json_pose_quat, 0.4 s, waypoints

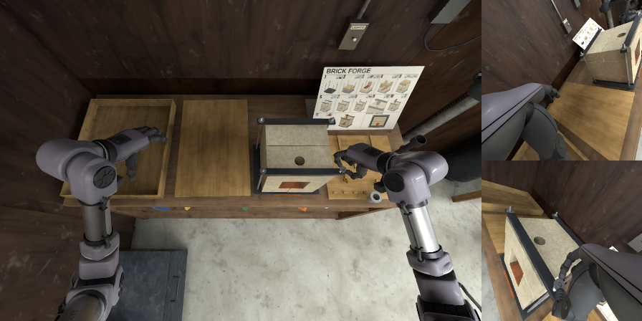R 444 -337 283, -7 8 -99, 87 49 -2, 8, tips 15 29 109, 22 60 110, 5 45 64, -12 43 57, -28 39 52. L 451 271 361, 0 0 -100, -86 50 0, 96, tips 15 25 117, 27 -118 116, 5 -119 117, -17 -119 114, -42 -113 95. Base. Head 0 68. Camera 216 0 934, 37 0 -93, 0 -100 0
{"right": {"position": [0.444, -0.337, 0.283], "rotation": [0.050, -0.503, -0.863, -0.018], "gripper": 0.008, "thumb": [0.015, 0.029, 0.109], "index": [0.022, 0.060, 0.110], "middle": [0.005, 0.045, 0.064], "ring": [-0.012, 0.043, 0.057], "little": [-0.028, 0.039, 0.052]}, "left": {"position": [0.451, 0.271, 0.361], "rotation": [0.002, -0.499, 0.867, 0.001], "gripper": 0.096, "thumb": [0.015, 0.025, 0.117], "index": [0.027, -0.118, 0.116], "middle": [0.005, -0.119, 0.117], "ring": [-0.017, -0.119, 0.114], "little": [-0.042, -0.113, 0.095]}, "base": [0.000, 0.000, 0.000], "head": [-0.001, 1.195]}

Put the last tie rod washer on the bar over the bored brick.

{"right": {"position": [0.444, -0.337, 0.277], "gripper": 0.000, "thumb": [0.016, 0.034, 0.107], "index": [0.022, 0.055, 0.108], "little": [-0.027, 0.039, 0.053]}, "left": {"position": [0.451, 0.271, 0.360], "rotation": [0.000, -0.503, 0.864, 0.000], "index": [0.028, -0.119, 0.116], "middle": [0.005, -0.120, 0.118], "little": [-0.042, -0.114, 0.094]}, "base": [0.000, -0.001, 0.000]}
